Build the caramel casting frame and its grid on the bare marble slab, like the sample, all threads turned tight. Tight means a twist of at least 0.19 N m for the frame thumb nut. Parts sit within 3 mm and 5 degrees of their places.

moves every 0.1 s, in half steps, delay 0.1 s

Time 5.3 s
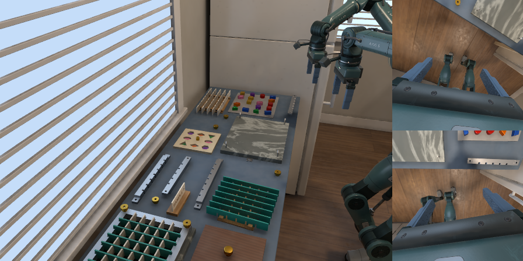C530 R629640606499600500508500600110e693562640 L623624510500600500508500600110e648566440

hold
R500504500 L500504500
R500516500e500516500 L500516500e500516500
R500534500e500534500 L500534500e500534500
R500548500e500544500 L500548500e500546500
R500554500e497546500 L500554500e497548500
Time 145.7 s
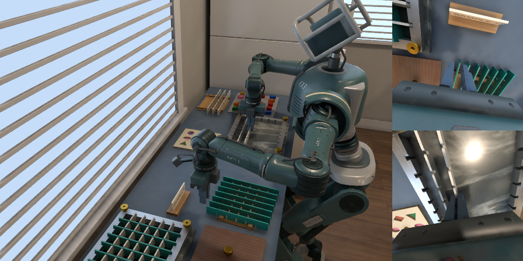C530 R558688572499600499595501467003e579636645 L506683452501600500539500592017e569629413

R500510500
R500510500
hold
hold
R500502500500500500511 L500500500
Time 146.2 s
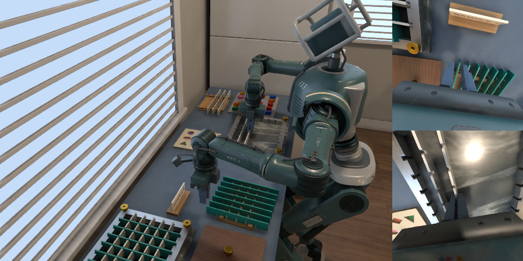C530 R558690572499600500595501467004e579638645 L506683452501600500539500592017e569628413

hold
hold
hold
R500496500
R498476504
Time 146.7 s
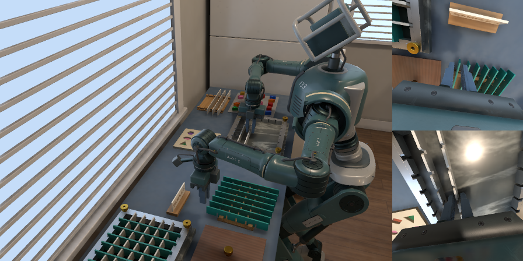C530 R558690572499600500595501467015e579638645 L506683452501600500539500592017e569629413

R493456515
R484458540
R472476568
R461490594
R453498610
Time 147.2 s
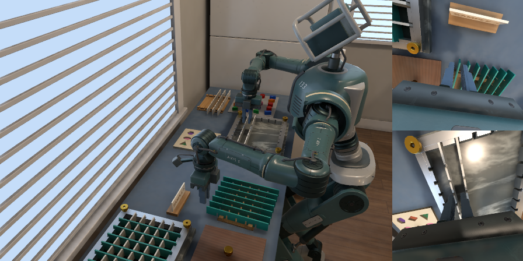C530 R554682583499600499595501468015e584633650 L506683452501600500539500592017e569629413

R450500616
R450500616e555492537
R453500617e547492528
R453502617502500499503e538490522
R451502618e524498513
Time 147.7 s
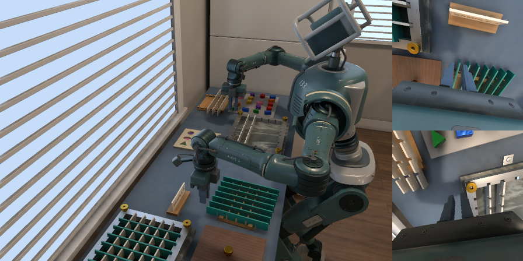C530 R541682614499600499595501467015e599632661 L506683452501600500539500592017e569628413

R450498616e516496508
R452502615
R452502615
R452502612501500502500
R457506602
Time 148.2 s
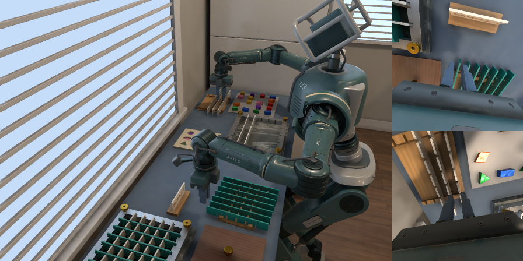C530 R529682646500600499594500467018e602631663 L506682452501600500539500592017e569629413

R467514575
R477518548
R488514521
hold
hold
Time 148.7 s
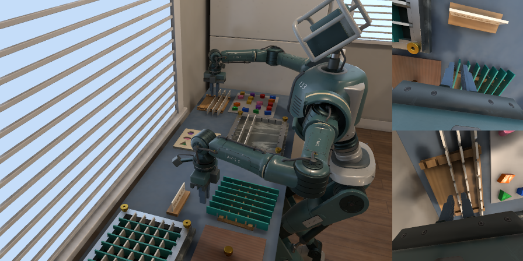C530 R523685661499600499594501467018e598632661 L506683452501600500539500592017e569629413

R500500500
hold
R500506500
R499514498
R499528498
R500534500
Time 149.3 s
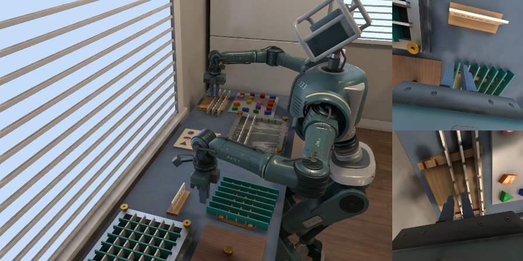C530 R522687661499600500594501467018e598633661 L506683452501600500539500592017e569629413

R500530500
R500520500
R500510500
hold
hold
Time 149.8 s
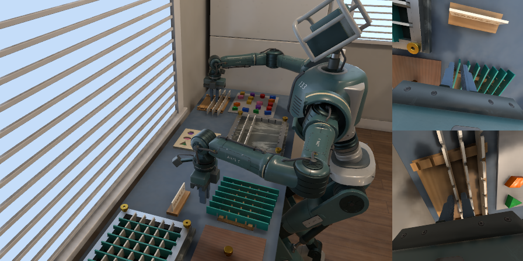C530 R522693661499600500594501467018e598635660 L506683452501600500539500592017e569629413

R500500500500500500483
hold
hold
hold
hold
hold
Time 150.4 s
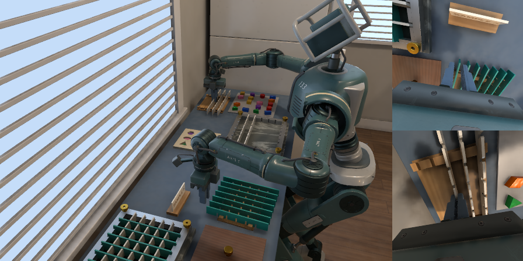C530 R522693661499600500594501467004e598635660 L506683452501600500539500592017e569629413

R500478500
R500454497
R504434492
R509430481
R520452459
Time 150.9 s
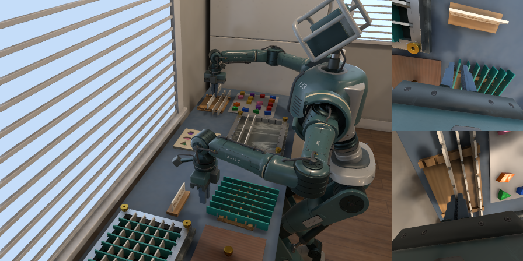C530 R523683660499600500594501467003e598632661 L506683452501600500539500592017e569629413

R531480434
R544496410
R551500395
R555500390
R555500388e504496502
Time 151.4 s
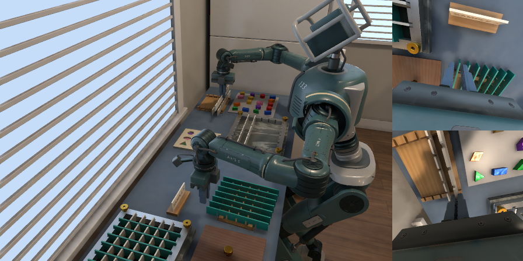C530 R533678638498600500594502467003e604631664 L506683452501600500539500592017e569629413

R555500388499498498500
R555500388
R555500388
R555500388
R554500386
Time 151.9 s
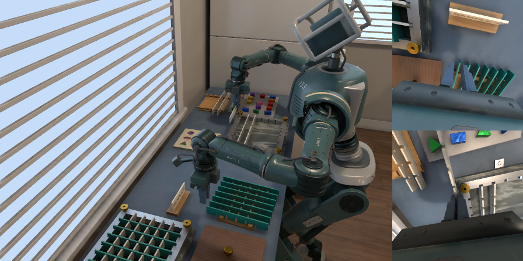C530 R548678608499600500595501468003e601630662 L506683452501600499539500592017e569628413

R554500389
R554500389
R551500393497498500500e434494449
R545508407
R537516427
